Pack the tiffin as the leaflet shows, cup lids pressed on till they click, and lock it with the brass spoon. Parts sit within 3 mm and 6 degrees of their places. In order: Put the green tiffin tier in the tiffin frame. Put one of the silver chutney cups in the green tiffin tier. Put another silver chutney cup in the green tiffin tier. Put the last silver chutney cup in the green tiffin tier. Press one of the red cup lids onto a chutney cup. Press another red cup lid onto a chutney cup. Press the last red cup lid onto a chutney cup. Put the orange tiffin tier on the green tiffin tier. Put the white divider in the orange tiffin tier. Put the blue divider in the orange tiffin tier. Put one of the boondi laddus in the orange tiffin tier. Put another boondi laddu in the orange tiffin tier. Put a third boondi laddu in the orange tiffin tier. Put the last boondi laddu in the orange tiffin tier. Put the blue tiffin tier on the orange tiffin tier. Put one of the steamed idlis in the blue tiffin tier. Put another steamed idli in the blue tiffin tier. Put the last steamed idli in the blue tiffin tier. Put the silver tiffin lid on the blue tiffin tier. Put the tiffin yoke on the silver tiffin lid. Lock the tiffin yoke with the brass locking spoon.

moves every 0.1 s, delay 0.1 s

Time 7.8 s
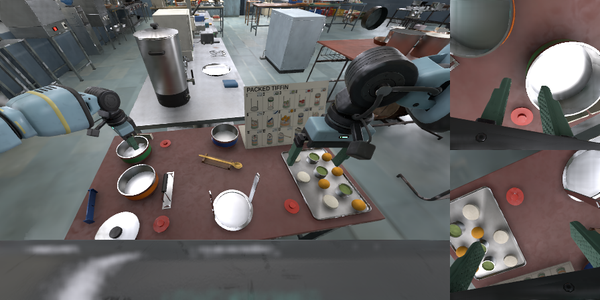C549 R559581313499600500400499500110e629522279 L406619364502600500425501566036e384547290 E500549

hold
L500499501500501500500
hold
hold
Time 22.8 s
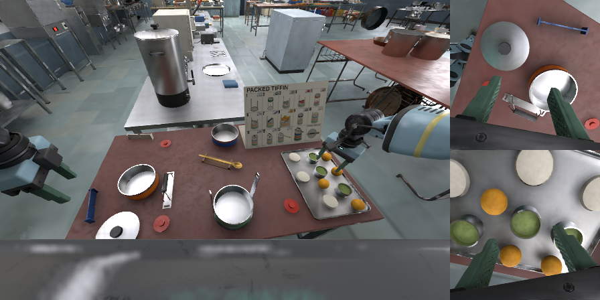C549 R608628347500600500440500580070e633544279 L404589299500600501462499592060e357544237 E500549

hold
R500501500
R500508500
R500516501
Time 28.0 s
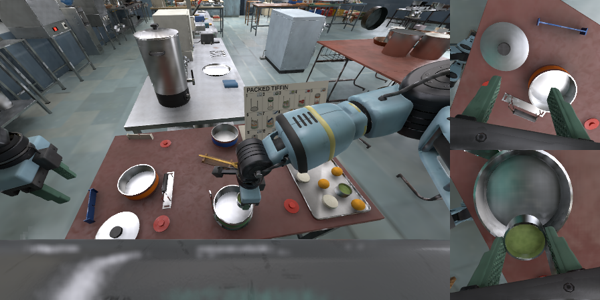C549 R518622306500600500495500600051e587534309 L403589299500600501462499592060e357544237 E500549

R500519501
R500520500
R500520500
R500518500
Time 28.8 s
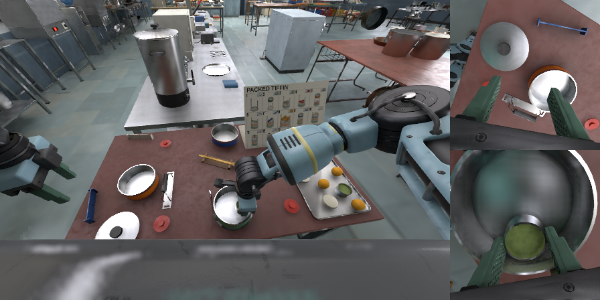C549 R518639306500600500495500600051e584544310 L403589299500600501462499592060e357544237 E500549

hold
hold
R500500500
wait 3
R500500500500500500510
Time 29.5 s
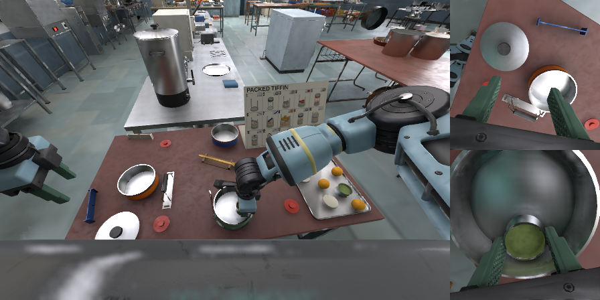C549 R518639306500600500495500600051e584544311 L403589298500600501462499592060e357544237 E500549

R500500500500500500507
hold
hold
R500497500
R500491500
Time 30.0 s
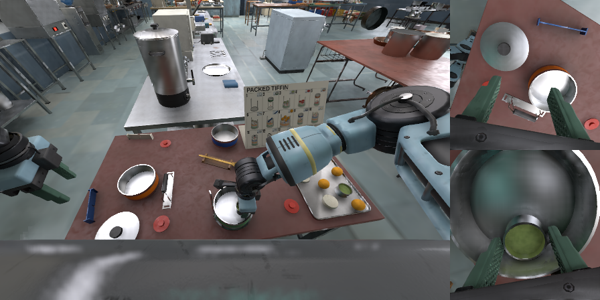C549 R518639306500600500495500600058e584544311 L403589298500600501462499592060e357544237 E500549

R500481500
R500467500
R500455500
R500446500e510466493
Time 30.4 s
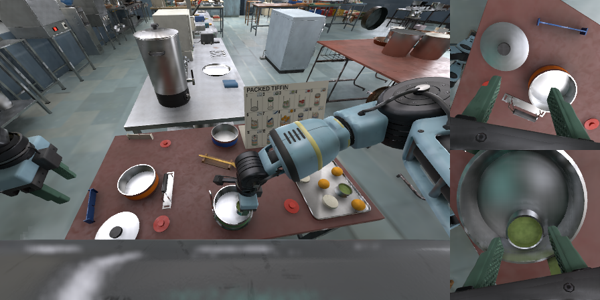C549 R518633306500600500495500600058e586539310 L403589298500600501462499592060e357544237 E500549

R500442500e510462490
R500442500e509465489
R500447500e509470489
R501459500e507479491
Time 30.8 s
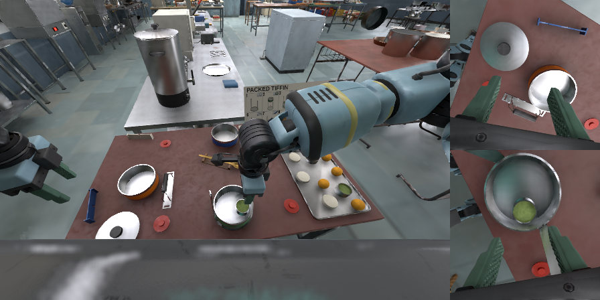C549 R518606306500600501495499600058e591523306 L403589299500600502462499592060e357544237 E500549

R506470503500501500500e510485491
R517484508500504500500
R530496515500506500500
R541503522500507500500
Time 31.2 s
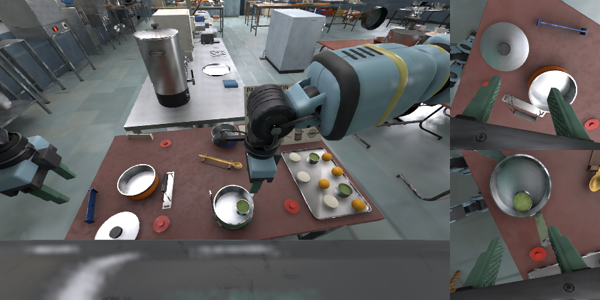C549 R521592308499600500498500600058e596516301 L403588298500600501462499592060e357544237 E500549

R549508526499508500500
R551512528500509500500e537512480
R551515529500510500500e531512481
R550516530500510499500e527514483
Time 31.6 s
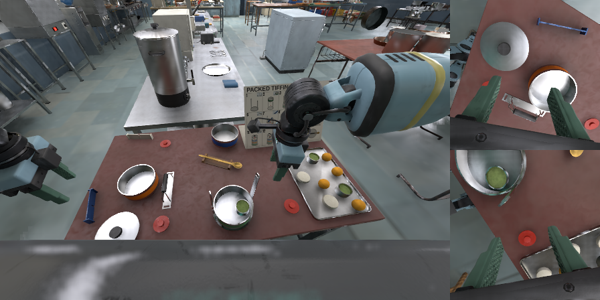C549 R541595319499600500510500599058e613521294 L403588298500600501462499592060e357544237 E500549

R550518531500510499500e523516485
R549518532501510500500e518514487
R548521532500511500500e513513491
R547522532500511500500
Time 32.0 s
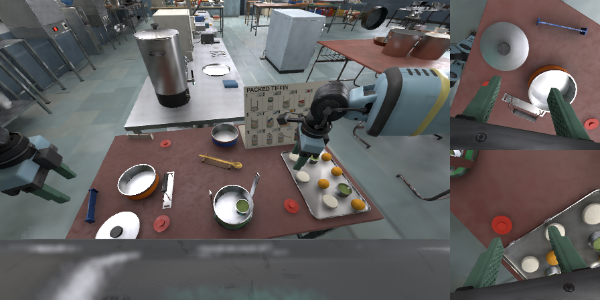C549 R564603333499600500525500597058e623528287 L403589299500600502462499592060e357544237 E500549

R546522533501511499500
R545523534501512499500
R544525534501512500500
R543526534501513500500
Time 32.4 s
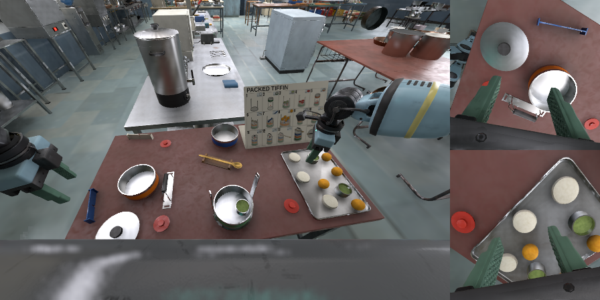C549 R584613348500600500542500591058e626535286 L403589299500600501462499592060e357544237 E500549

R540525534500513499500
R534523531500513499500
R526520525501512500500
R517514517501510500500
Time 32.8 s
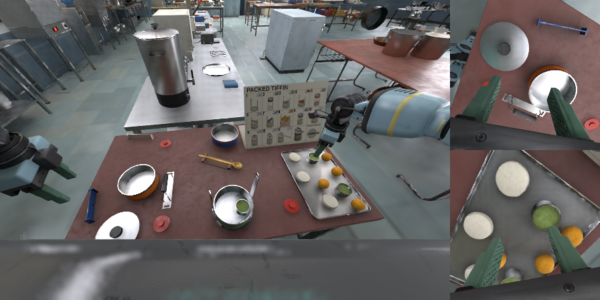C549 R601623360500600499557500582058e621543291 L403589299500600501462499592060e357544237 E500549

R509507511501507500500
R502502505501504500500
R499501501
hold
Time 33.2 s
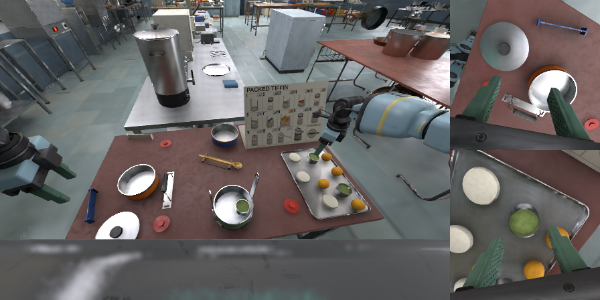C549 R608628367500600500568500573058e618547294 L403589299500600501462499592060e357544237 E500549

hold
hold
R500507501500500500512
R500516501
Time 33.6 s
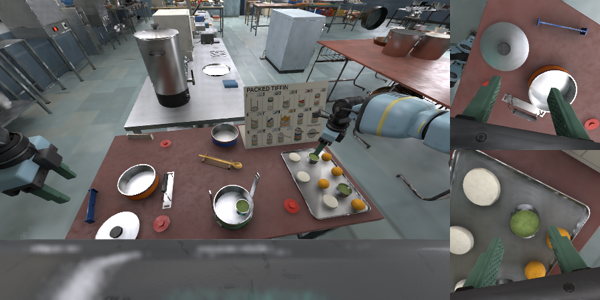C549 R607628367500600500568500573058e618547294 L403589299500600501462499592060e357544237 E500549

R499524500
R499527500e492511505
R499523500
R500516501
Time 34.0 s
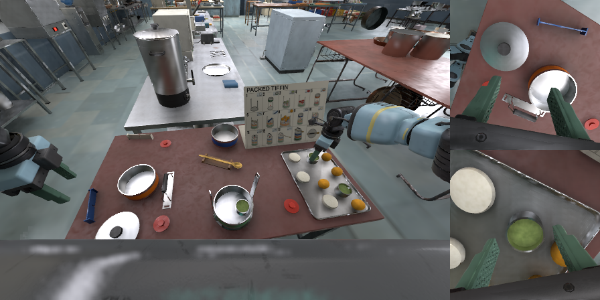C549 R607639367500600500568500573070e615552296 L403589299500600501462499592060e357544237 E500549

R500508500
hold
hold
hold
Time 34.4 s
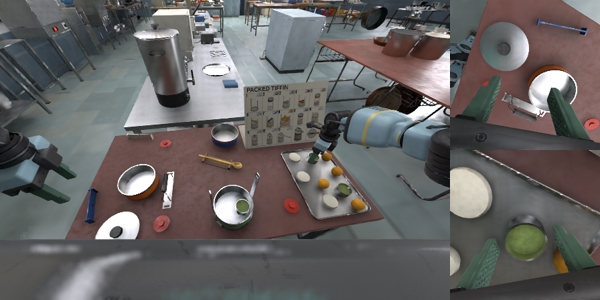C549 R607642367500600500568500573070e614554297 L403589299500600501462499592060e357544237 E500549

R500500500500500500474
hold
hold
hold
R500499500
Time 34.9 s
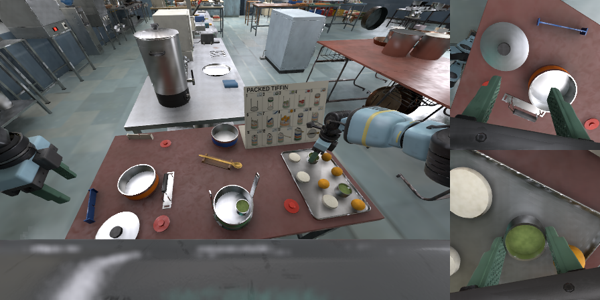C549 R607642367500600500568500573051e614554297 L403589299500600501462499592060e357544237 E500549

R500492500
R499484500
R495479499500500500490
R487478496
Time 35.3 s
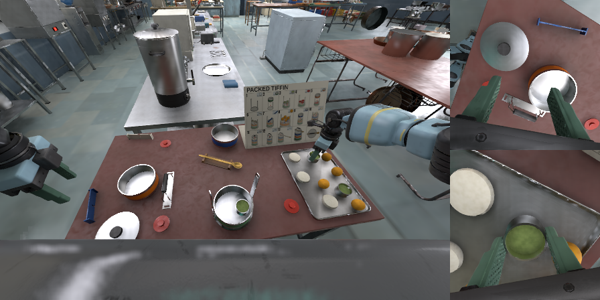C549 R607638367500600501568500573051e615552296 L403589299500600501462499592060e357544237 E500549

R472479492
R459481488500501500500
R451483485500502500500
R446483483500502500500
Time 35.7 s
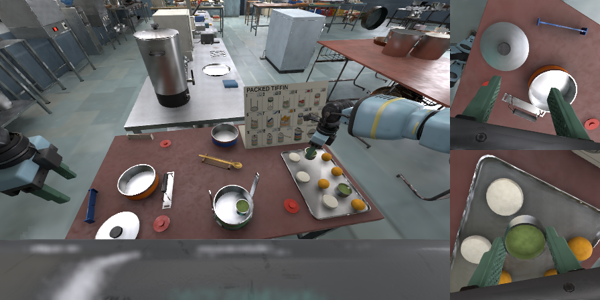C549 R595629364500600501568500573051e617545295 L403589299500600501462499592060e357544237 E500549

R444483481499502500500e491483506
R445484480499503500500e488483507
R445485478500504500500e485486509
R445485477500504501500e484487509
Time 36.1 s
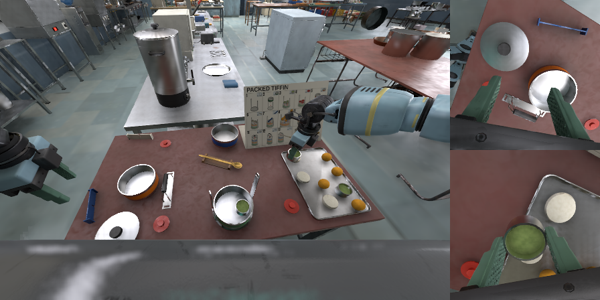C549 R574623356500600500571500571051e614538297 L403589298500600501462499592060e357544237 E500549

R445487476499504501500e480488511
R445488475500505500500
R446488474500506500500
R447489472500506500500
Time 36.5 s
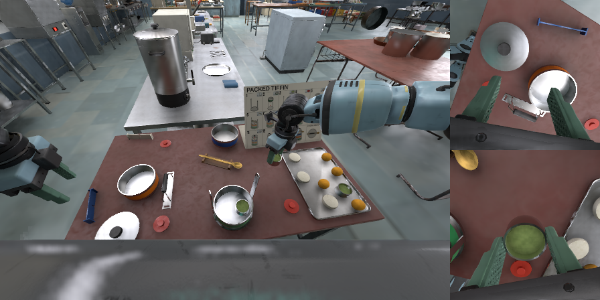C549 R547616344500600501576500565051e605532302 L403588298500600501462499592060e357544237 E500549

R448490470500507501500
R449491468499508501500e467489510
R451493467499510500500
R454495466500511500500
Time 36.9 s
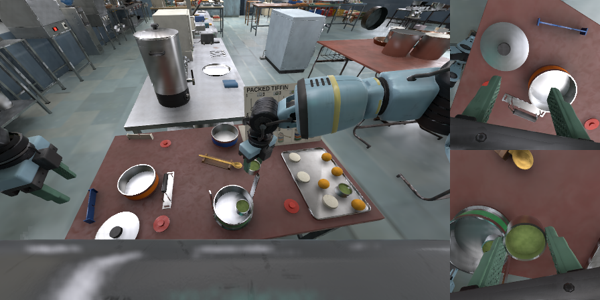C549 R524612331499600500582500557051e592528306 L403589299500600501462499592060e357544237 E500549

R462501468500511500500
R473506475500511500500
R485516485500508501500
R494524494500504501500
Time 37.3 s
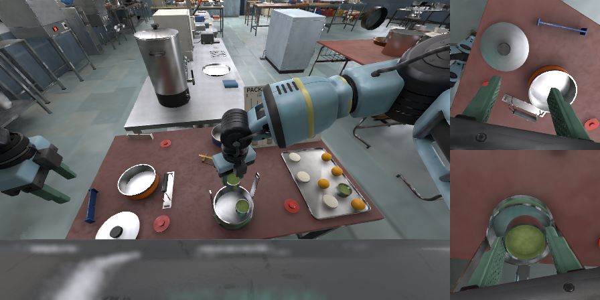C549 R507612317500600500591500542051e578526310 L403589299500600501462499592060e357544237 E500549

R499523498
R500517500
R500509500
R500503500
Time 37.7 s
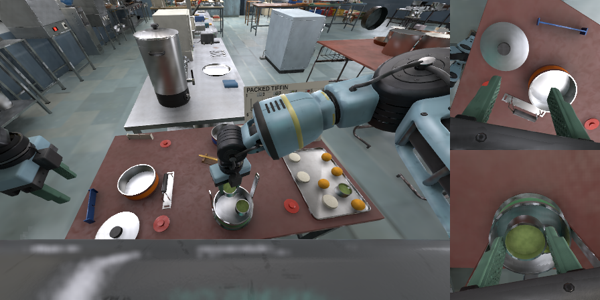C549 R505621315499600500592501539051e575531311 L403589299500600501462499592060e357544237 E500549

hold
hold
R500506500
R500513500e495505501
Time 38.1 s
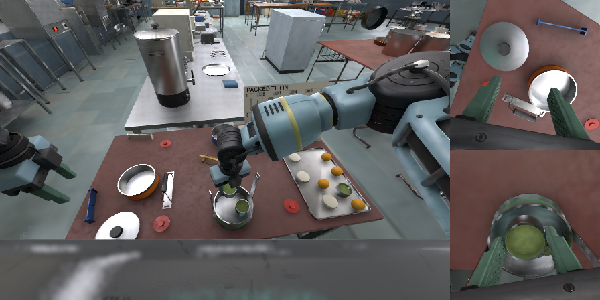C549 R505622316499600500592501539051e575532311 L403589299500600501462499592060e357544237 E500549

R500517500
R500519500
R500521500
R500519500
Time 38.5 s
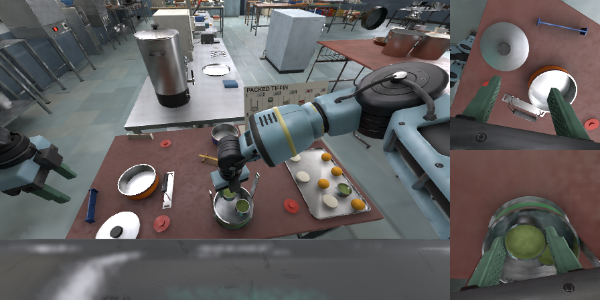C549 R505629316499600500592501539051e573536312 L403589299500600501462499592060e357544237 E500549

R500518500
R500516500
R500512500
R500509500
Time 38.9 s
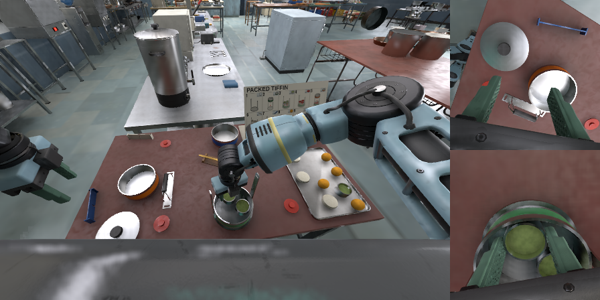C549 R505637316499600500592501539051e571541312 L403589299500600501462499592060e357544237 E500549

R500505500
hold
hold
R500501500500501500510
R500501500500501500507
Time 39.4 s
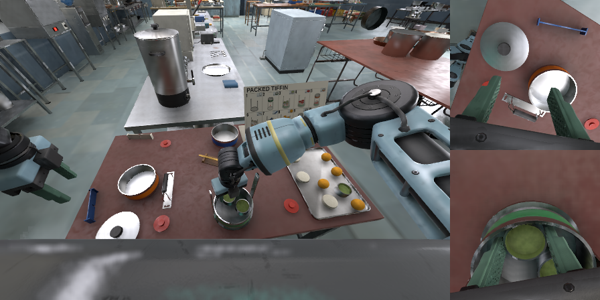C549 R505640316499600500592501539051e571543313 L403589299500600501462499592060e357544237 E500549

hold
hold
R500495500
R500487500
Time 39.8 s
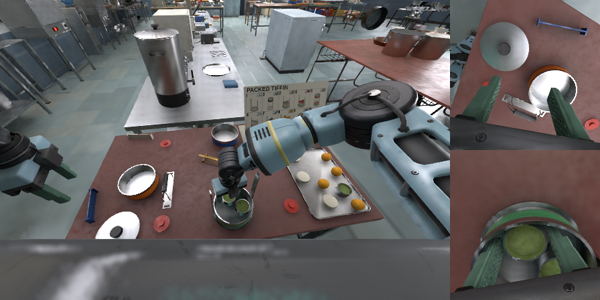C549 R505640316499600500592501538058e571543312 L403589299500600501462499592060e357544237 E500549

R501478502
R500471503e505479498
R505472512500498500500
R513479525500496499500
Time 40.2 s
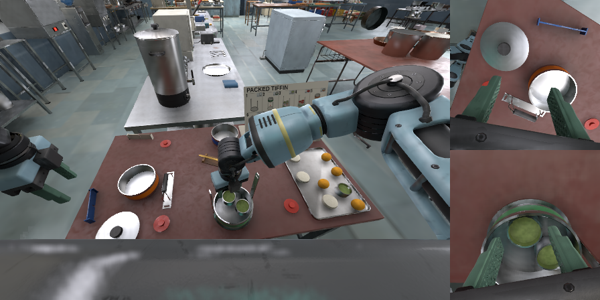C549 R505629317499600501592501539058e573537312 L403589299500600501462499592060e357544237 E500549

R527487533499494500500
R543491534499492500500
R556495528500491500500
R561498520500490500500
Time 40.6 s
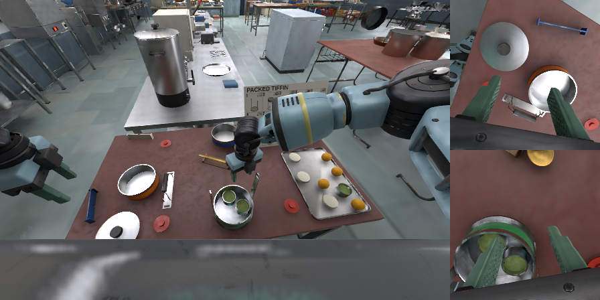C549 R520624331499600500588501548058e584534310 L403589299500600501462499592060e357544237 E500549

R563500512500489500500e547498482
R564501507500489500500e547496478
R565501503500490500500
R565502499500490500500
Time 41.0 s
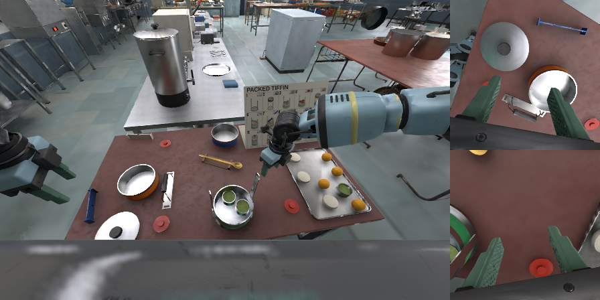C549 R548623336499600500579501561058e605533301 L403588298500600501462499592060e357544237 E500549

R564502497500489499500e545511466
R564503494500489499500
R565504493500489500500
R564505490500489500500e535513459
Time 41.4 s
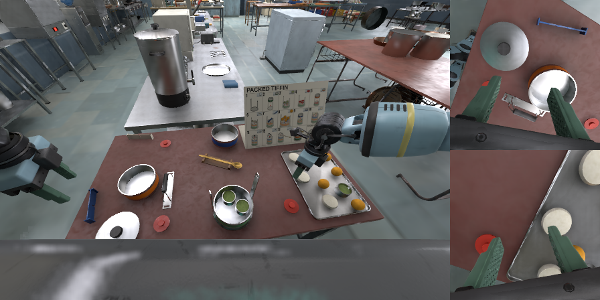C549 R577625335499600500568500573058e625537287 L403589299500600502462499592060e357544237 E500549

R564504489500488499500e531514458
R564505488500488499500e526510459
R560505487500488500500e520506463
R553504487500488500500
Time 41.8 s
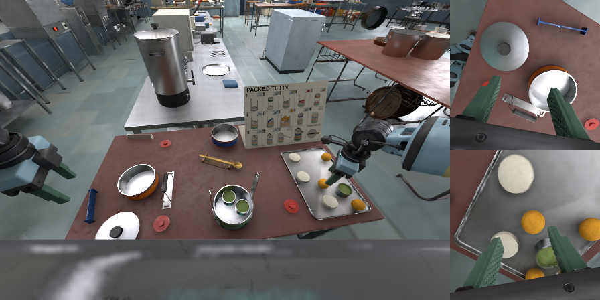C549 R606627330500600500554500584058e639542269 L403589298500600501462499592060e357544237 E500549

R542503490500489499500
R528504493500491499500
R515502496500493500500
hold
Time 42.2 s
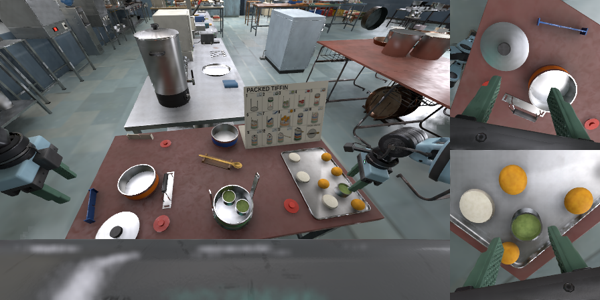C549 R622628326500600501540499592058e644544258 L403589299500600501462499592060e357544237 E500549

R501500500
hold
hold
R500507500500500500512
R500516500
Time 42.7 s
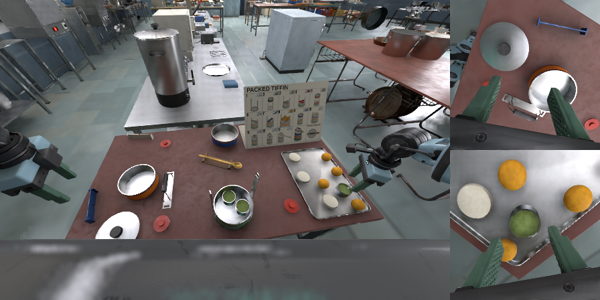C549 R623628326500600501539500592058e645544257 L403589299500600501462499592060e357544237 E500549

R500524500
R500527500
R500523500
R500515501
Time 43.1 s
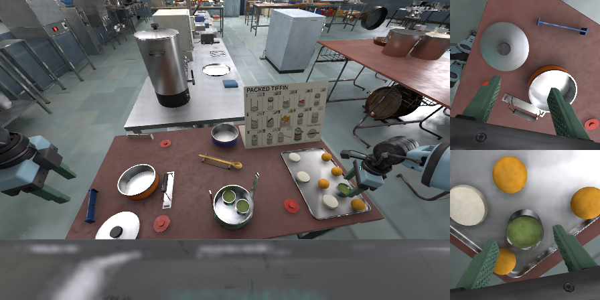C549 R623636326500600500538500592070e643546260 L403589299500600501462499592060e357544237 E500549

R500507500
hold
hold
R500500500
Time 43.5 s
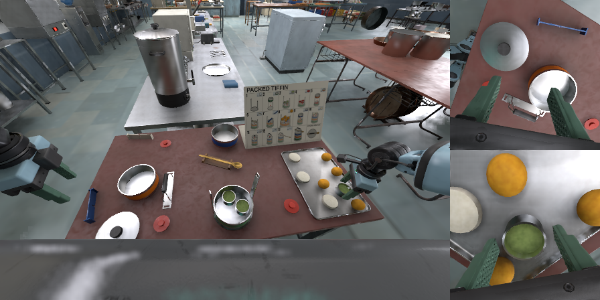C549 R623642326500600501538500592070e643548262 L403589299500600501462499592060e357544237 E500549

R500500500500500500474
hold
hold
hold
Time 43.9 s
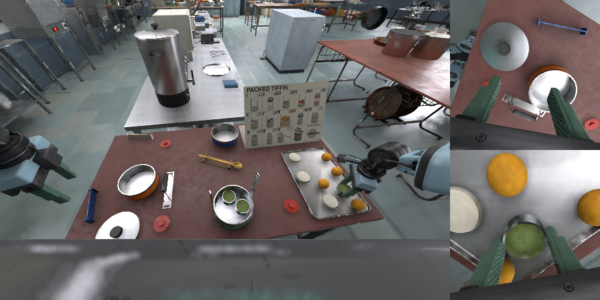C549 R623642326500600501538500592052e643548262 L403589299500600501462499592060e357544237 E500549

R500499500
R500492500
R499481500500500500490
R495467498
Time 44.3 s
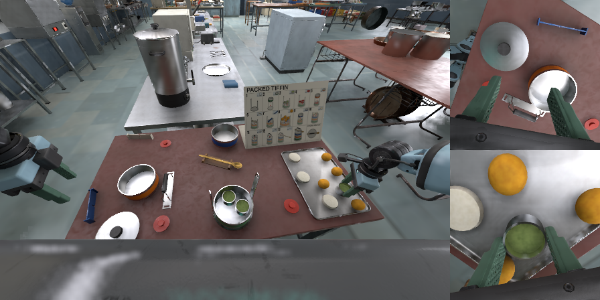C549 R623639326500600501538500592051e643547261 L403589299500600501462499592060e357544237 E500549

R490456494500499500500
R476454486500496500500
R462458479499494500500
R453464476499493500500
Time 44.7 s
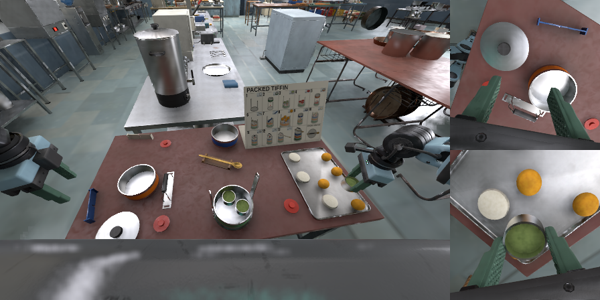C549 R615621321500600501535499594051e646544254 L403589299500600501462499592060e357544237 E500549

R447470476499492500500
R444476476500491500500
R442480477500490500500
R440482479499488500500e488485532
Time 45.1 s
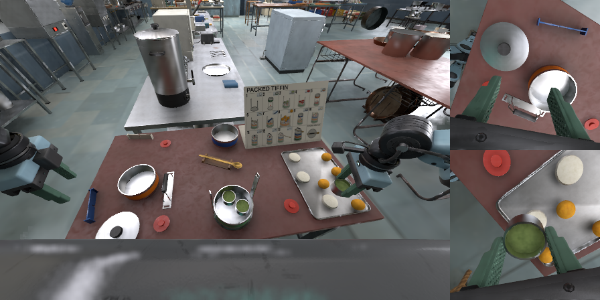C549 R595609312500600501525499597051e646542254 L403589299500600501462499592060e357544237 E500549

R438484481499487501500e482481540
R437486483499487501500e475480546
R436488485499486500500
R435491487500484500500
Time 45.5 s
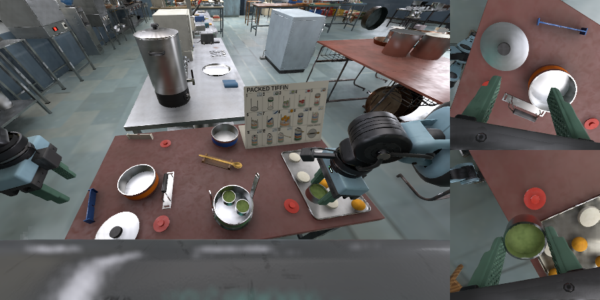C549 R565601302500600501504499600051e638535270 L403588299500600502462498592060e357544237 E500549

R434493489500483501500e449484554
R434494493499482501500e442485550
R433497496499480501500e436490545
R432501499500478501500e433498540
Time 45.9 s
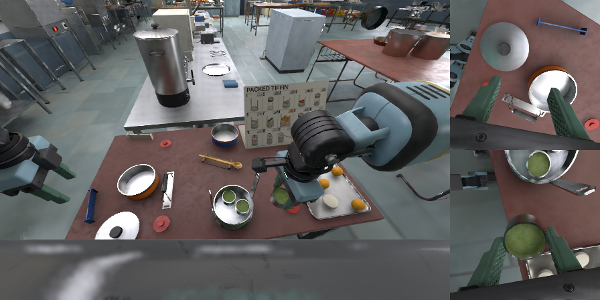C549 R537598298500600500477500597051e616527294 L403589299500600501462499592060e357544237 E500549

R435508502500477501500e434505533
R441519506499475501500e439512525
R449529508500475501500
R468540506500481501500
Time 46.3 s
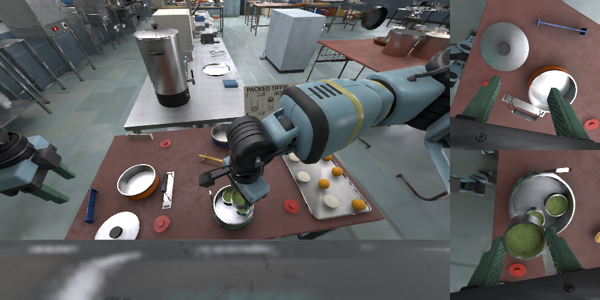C549 R510603299500600500444500583051e587528308 L403588298500600501462499592060e357544237 E500549

R486544504500489501500
R496536502500495501500
R499524500
R499512500
